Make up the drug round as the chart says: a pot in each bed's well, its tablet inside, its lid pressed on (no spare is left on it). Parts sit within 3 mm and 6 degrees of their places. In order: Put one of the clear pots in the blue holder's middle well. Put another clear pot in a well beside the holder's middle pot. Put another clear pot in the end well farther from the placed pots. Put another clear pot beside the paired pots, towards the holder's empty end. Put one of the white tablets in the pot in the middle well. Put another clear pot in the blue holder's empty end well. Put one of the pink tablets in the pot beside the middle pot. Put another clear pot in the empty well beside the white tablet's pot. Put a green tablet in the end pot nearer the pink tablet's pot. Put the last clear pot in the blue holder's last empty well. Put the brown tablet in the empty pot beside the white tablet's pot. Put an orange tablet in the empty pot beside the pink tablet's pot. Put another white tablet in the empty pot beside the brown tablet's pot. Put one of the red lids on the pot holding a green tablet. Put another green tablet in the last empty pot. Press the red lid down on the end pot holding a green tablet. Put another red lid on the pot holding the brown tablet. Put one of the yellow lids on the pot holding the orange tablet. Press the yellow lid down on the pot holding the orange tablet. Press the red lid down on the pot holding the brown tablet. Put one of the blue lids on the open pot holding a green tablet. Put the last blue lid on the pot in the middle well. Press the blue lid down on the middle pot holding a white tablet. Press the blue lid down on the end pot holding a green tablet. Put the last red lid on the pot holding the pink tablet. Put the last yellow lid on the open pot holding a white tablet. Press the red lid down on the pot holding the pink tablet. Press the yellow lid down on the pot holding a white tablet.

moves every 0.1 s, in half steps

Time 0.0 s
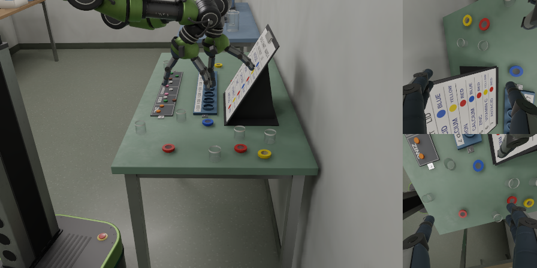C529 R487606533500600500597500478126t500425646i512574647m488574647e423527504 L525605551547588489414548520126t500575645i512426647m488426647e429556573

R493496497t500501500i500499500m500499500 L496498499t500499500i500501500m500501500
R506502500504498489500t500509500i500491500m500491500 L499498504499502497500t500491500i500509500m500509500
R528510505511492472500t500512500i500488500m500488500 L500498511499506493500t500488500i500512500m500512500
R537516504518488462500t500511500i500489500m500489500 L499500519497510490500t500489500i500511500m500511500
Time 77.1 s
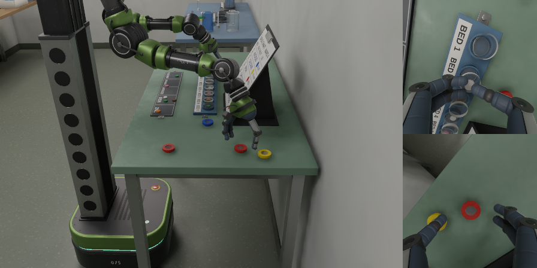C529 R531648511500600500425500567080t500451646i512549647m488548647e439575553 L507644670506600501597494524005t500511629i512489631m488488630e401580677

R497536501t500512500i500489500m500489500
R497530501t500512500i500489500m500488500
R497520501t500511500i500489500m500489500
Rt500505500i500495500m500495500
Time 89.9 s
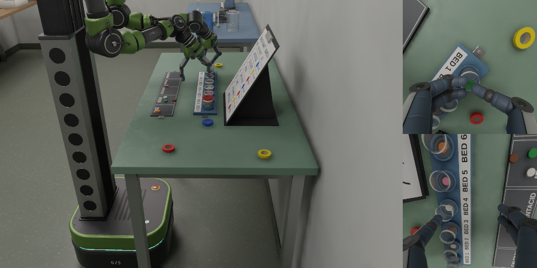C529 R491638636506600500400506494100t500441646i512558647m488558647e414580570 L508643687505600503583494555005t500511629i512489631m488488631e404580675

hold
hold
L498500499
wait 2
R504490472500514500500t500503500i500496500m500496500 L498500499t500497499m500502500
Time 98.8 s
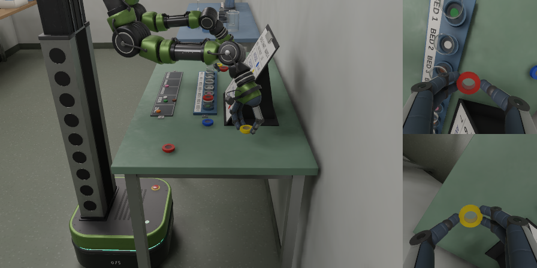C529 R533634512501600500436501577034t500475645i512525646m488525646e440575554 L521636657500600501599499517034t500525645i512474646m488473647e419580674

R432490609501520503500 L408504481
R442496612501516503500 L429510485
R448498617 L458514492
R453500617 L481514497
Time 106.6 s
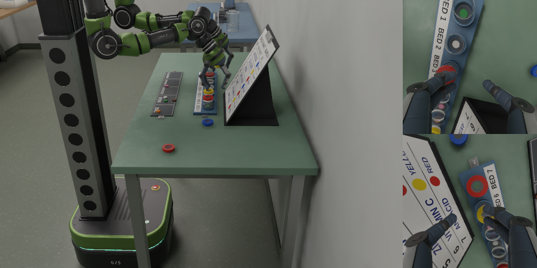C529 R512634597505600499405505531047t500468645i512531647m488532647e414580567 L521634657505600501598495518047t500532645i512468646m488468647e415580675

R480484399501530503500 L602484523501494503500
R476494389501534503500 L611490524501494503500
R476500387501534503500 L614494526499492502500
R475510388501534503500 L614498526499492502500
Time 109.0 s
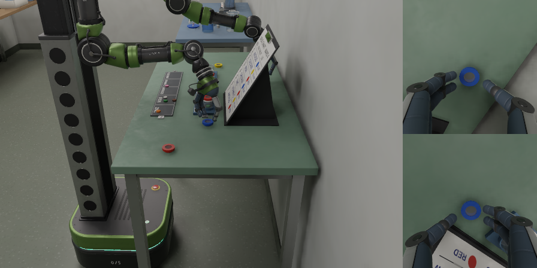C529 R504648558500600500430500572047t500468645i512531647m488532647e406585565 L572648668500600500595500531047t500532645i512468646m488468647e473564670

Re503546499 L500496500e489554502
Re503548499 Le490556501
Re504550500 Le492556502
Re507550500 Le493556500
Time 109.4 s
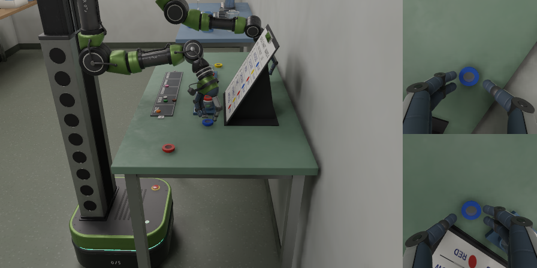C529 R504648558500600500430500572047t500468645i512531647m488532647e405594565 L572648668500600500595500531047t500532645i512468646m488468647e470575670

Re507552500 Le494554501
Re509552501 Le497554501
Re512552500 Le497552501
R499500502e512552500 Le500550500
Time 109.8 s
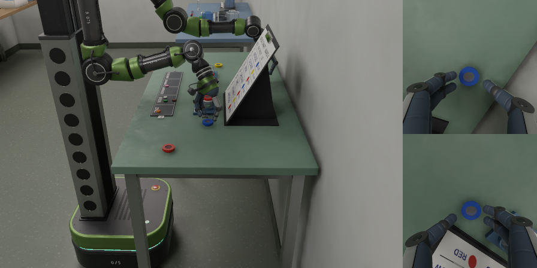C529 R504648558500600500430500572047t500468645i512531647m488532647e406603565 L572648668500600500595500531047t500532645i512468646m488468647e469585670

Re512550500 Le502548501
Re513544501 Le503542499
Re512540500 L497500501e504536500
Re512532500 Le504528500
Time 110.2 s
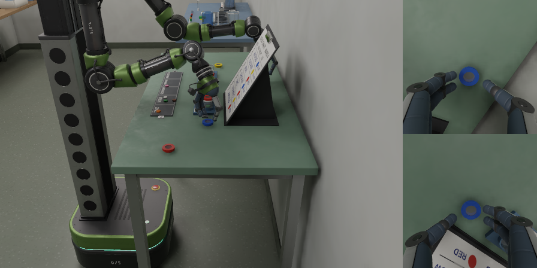C529 R504648558500600500430500572047t500468645i512531647m488532647e408611565 L572648668500600500595500531047t500532645i512468646m488468647e469593670

Re509526501 Le504524500
R498500499
Re507514500 Le504510500
hold
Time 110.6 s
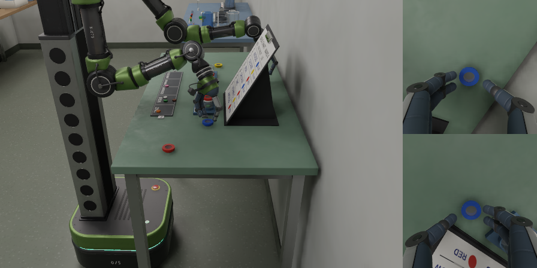C529 R504648558500600500430500572047t500468645i512531647m488532647e409615565 L572648668500600500595500531047t500532645i512468646m488468647e469597670

hold
hold
hold
R497516501 L497516501
R496530502498500499500 L497530501
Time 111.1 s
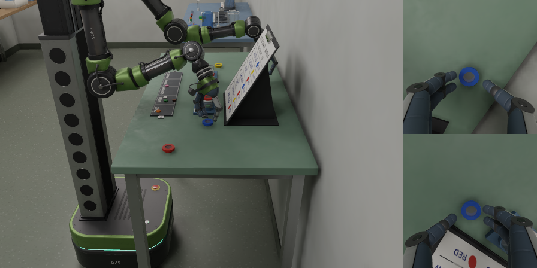C529 R504648558500600500430500572047t500468645i512531647m488532647e409615565 L572648668500600500595500531047t500532645i512468646m488468647e469597670

R494534501 L497534501
R497526501 L497524501
L497512501
R497506501 L497504501
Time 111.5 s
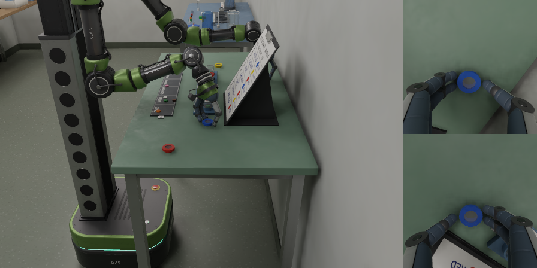C529 R504653558500600499430501572047t500468645i512531647m488532647e407615565 L572653669500600500595500531047t500532645i512468646m488468647e469598670

hold
hold
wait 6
Rt500505500i500495500m500494500 L499500502t500495500i500505500m500505500
R497500501
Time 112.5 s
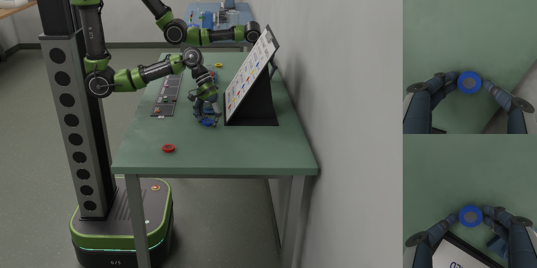C529 R504654558500600500430501572045t500468645i512531647m488531647e407615565 L572654669500600500595500531045t500531645i512469646m488469647e469598671

Rt500505500i500495500m500494500 Lt500495500m500505500
Rt500505500i500495500m500494500 L498500499t500495500i500505500m500505500
Rt500502500i500495500m500494500 Lt500498500i500505500m500505500
R498494499i500499500m500498500 L496494500t500499500i500501500m500501500
R498470503500496500500t500505499i500497499m500497499 L492466502500498500500t500496499i500502499m500503499
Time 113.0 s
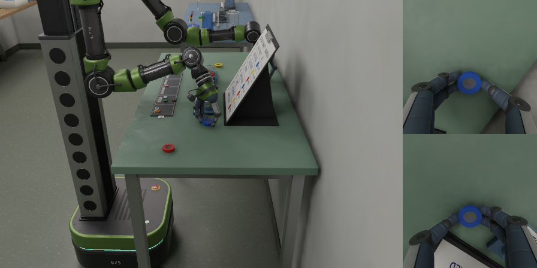C529 R504654558500600500430501572036t500472646i512525647m488525647e407615565 L572654669500600500595500531036t500528646i512474647m488474647e469598671

R500440512500492500500t500509498i500495499m500495498 L482434505500496500500t500492498i500504499m500505499
R502418534500486500500t500510497i500494498m500493497 L454416513500494500500t500490497i500506498m500507498
R500412559500482500500t500510497i500492498m500492498 L419420522500492500500
R500426588500478500500 L391440532500490500500i500507499m500508498
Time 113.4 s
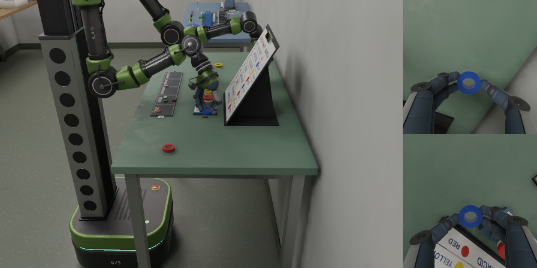C529 R504642563501600500425501567034t500474645i512525647m488525647e410615565 L565642670500600500594500534035t500526645i512474646m488474647e463601671

R501444605499478502500 L377458535500488500500
R501466617501478503500t500508498m500491498 L371476538501488503500
R503480621502478501500 L369488537501488503500
R503490624502478501500 L368496538501488503500
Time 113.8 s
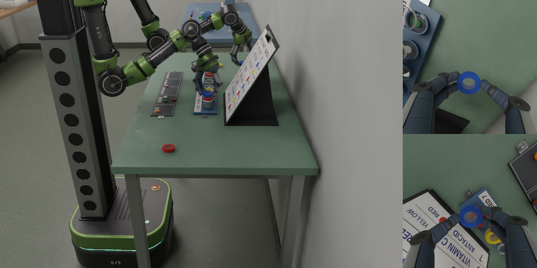C529 R505634583500600499417501556034t500474645i512525647m488525647e416615567 L543636677501600500591499541034t500526645i512474647m488474647e446610674

R503496624502478501500 L368500538499488502500
R502498623502478501500 L368502538499490502500
R502500623503478499500 L370504535501490503500
R502500623503478499500 L387506532502490501500
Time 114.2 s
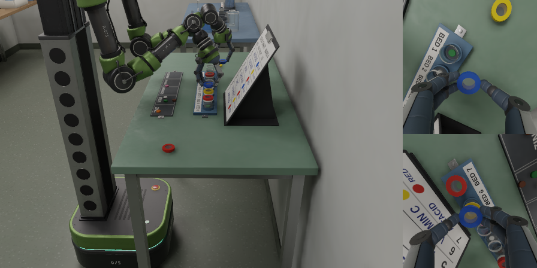C529 R505634605500600499410500544034t500474645i512525647m488525647e423614573 L520636684501600499589500547034t500526645i512474647m488474647e425615675

R503502621503478499500 L408508524502492501500
R503504621502478501500 L444512516
R503510616502478501500 L474514507
R502516599502480501500 L493512500
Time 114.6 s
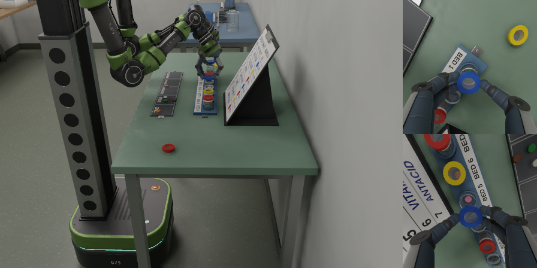C529 R506634627499600499405500531034t500474645i512525647m488525647e429612581 L508638687500600500587500550034t500526645i512474647m488474647e413615675

R501520577501486498500
R498520544501492498500
R498516518
R497510501
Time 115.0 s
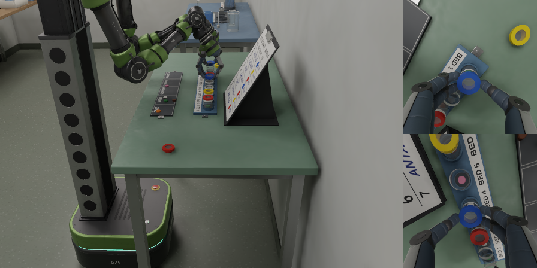C529 R507638637500600499403500525034t500474645i512525647m488525647e431611585 L508639687500600500587500550034t500526645i512474647m488474647e413615675

hold
hold
hold
hold
hold
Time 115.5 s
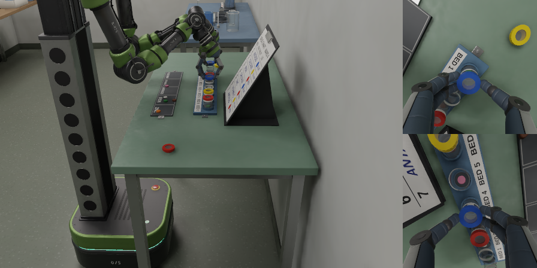C529 R507639637500600500403500525034t500474645i512525647m488525647e431611585 L508639687500600500587500550034t500526645i512474647m488474647e413615675

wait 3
R497506498 L498504499
R497514498 L498512499
R497516498 L497514498
R498512499 L497512498
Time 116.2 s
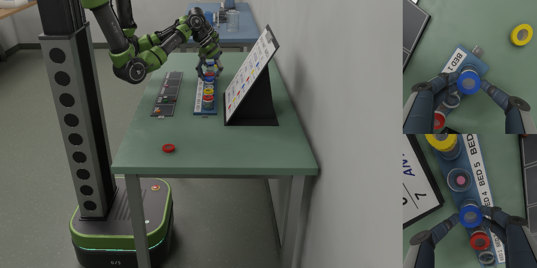C529 R506641637500600500403500525034t500474645i512525647m488525647e430611584 L508641687500600500587500550034t500526645i512474647m488474647e412615675

R498506499
hold
hold
hold
R498500499t500504499i500496499m500496499 L498500499t500496499i500504499m500504499
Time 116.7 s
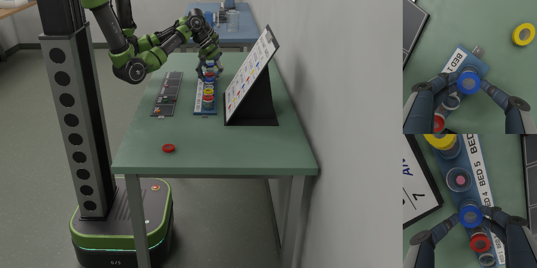C529 R506642637500600500403500525034t500474645i512525647m488525647e430611584 L508642687500600500587500550035t500526645i512474647m488474647e411615675

R498502499t500501500i500499500m500499500 Lt500501500i500501500m500501500
Rt500499500i500502500m500502500 Lt500501500i500498500m500498500
R498498499t500497500i500503500m500503500 L498500499t500502500i500497500m500497500
R499480497501500498500t500496500i500504500m500504500 Lt500503500i500496500m500496500
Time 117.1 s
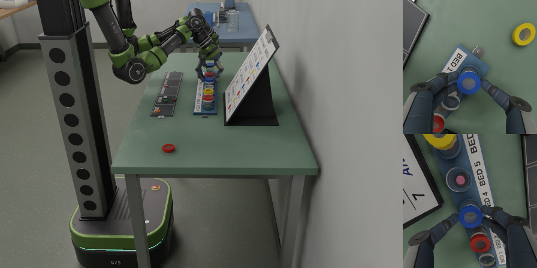C529 R506642637500600500403500525039t500472645i512528647m488527647e430611584 L508642687500600500587500550039t500528645i512472647m488472647e411615675

R499460497499500497500t500495500i500504500m500505500 Lt500504500i500496500m500496500
R513456494499500494500
R524468492499498494500t500498500
R535488490499500494500
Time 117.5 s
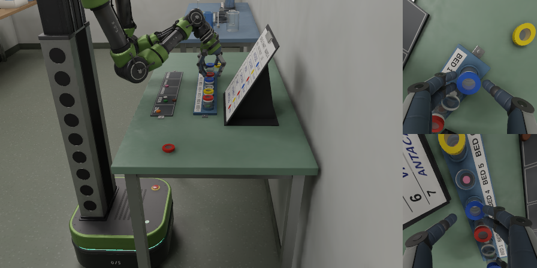C529 R509635636503600499403503524046t500468645i512531647m488531647e431610585 L508642687500600500587500550046t500531645i512469647m488469647e411615675

R535502490499500494500 L499494497
R524512492 L499476497501500498500t500501501
R510518495 L501458498502500497500
R502526497 L509456504502500494500t500501500
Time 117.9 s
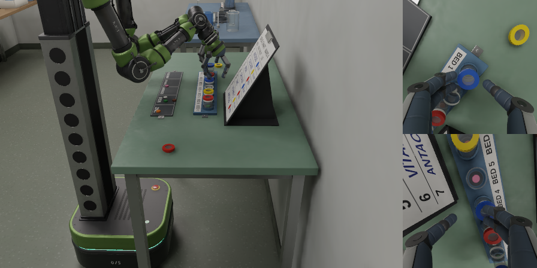C529 R514638635505600499403505525047t500468645i512531647m488532647e433610586 L508637687501600501587499550047t500532646i512469647m488468647e412615675

R498532499 L521468511
R497532498 L530488517503500495500
R498538499 L533502519
R499536497i500503501 L525514514502500497500
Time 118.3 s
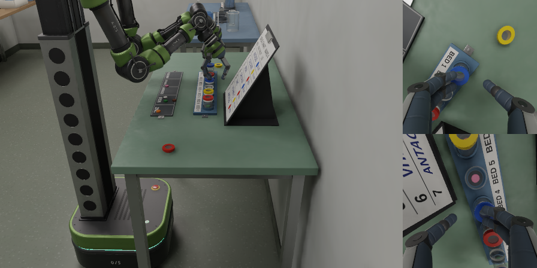C529 R513639635504600500403504524044t500468645i512529644m488529645e433610585 L513635690504600502587495550047t500533645i512469647m488468647e417615675

R500532496i500504502m500503502 L515520507
R500518496i500504503 L506530502
R500500496i500505504m500504503 L503532499
R499488497i500505504m500504503 L501532498
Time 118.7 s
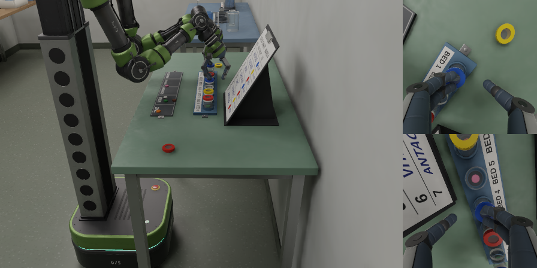C529 R514638635503600500403503524046t500468645i512531646m488531646e433610585 L514638690505600502587495550047t500533645i512469646m488468646e417615675

R499480497i500505503m500504503 L500538500
R500482500 L500536500m500500501
R502488501i500499499m500499499 L500532500
Ri500497498m500497498 L502518501i500499503
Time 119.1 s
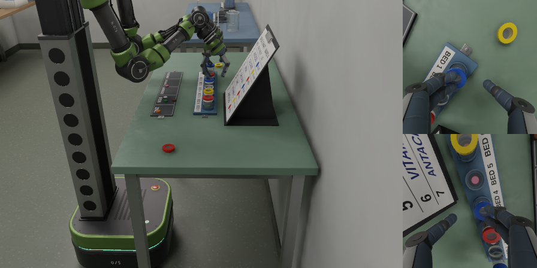C529 R513636635505600499403505524049t500468645i512533648m488533648e433610586 L514639690503600501587497549046t500533645i512470644m488470645e417615675

L502502501m500498503
L502488501
L500480500i500499502
L497480498i500500501m500500501
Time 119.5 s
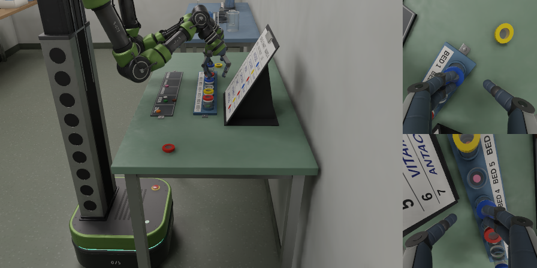C529 R514636635505600499403505525047t500468645i512531646m488531646e433610586 L515637691504600502587496549048t500533645i512468647m488467647e418615675

L495484497m500501500
Li500501499m500501499
hold
hold
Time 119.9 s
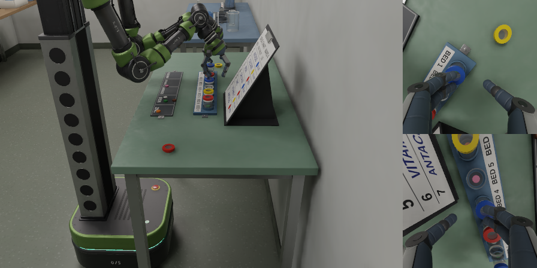C529 R514636635505600499403505524047t500468645i512531646m488531646e433610586 L514636690505600502587495550047t500533645i512469647m488469647e417615675

hold
hold
R487488468500510500500 L502486530501492503500
R474480433500522500500 L508476565501484503500
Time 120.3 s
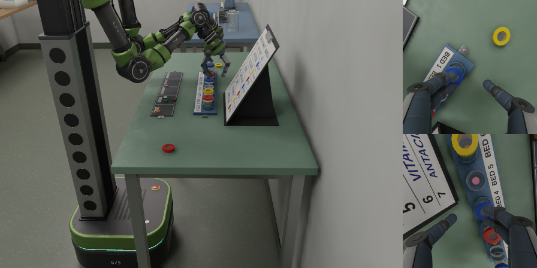C529 R513635632505600499404505528047t500468645i512531646m488531646e433610585 L515635693504600502586496552047t500533645i512469647m488469647e418615676

R463478400500534500500 L514476600498478503500
R457486382501538503500 L518492616498476503500
R456492374501542503500 L517520618498474503500
R454496373499542502500 L514550607498474503500
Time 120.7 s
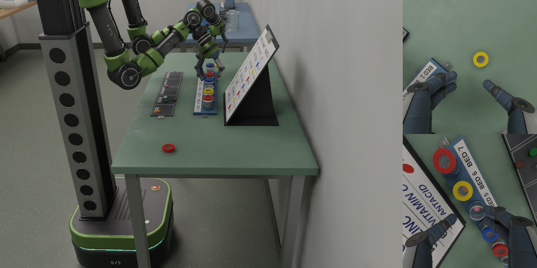C529 R506632612504600499413504549047t500468645i512531646m488531646e426613577 L518635713501600500577499564047t500533645i512469647m488469647e427614679

R452498371499542502500 L508568576501476503500
R452500371499542502500 L503572543501480503500
R453500370499542502500 L499556516
R453500370499542502500 L499536502
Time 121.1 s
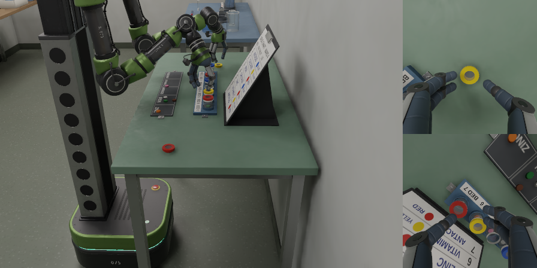C529 R498632589502600498428503570047t500468645i512531646m488531646e416615568 L519646721499600500570501572047t500533645i512469647m488469647e429614681

R453500370499542502500 L498516499
R455500371500542500500
R454500372500540500500
R454500372500540500500
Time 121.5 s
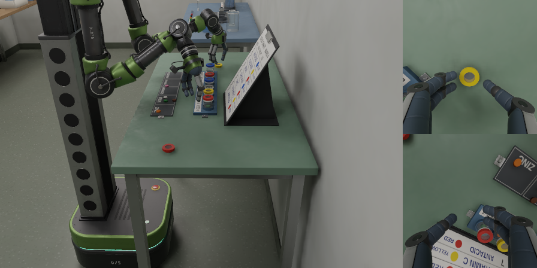C529 R490632567502600499448502586047t500468645i512531646m488531646e406615564 L519648721500600500570500572047t500533645i512469647m488469647e428614680

R452500371499542502500
R453502370499542502500
R453502370499542502500
R455504371499542502500
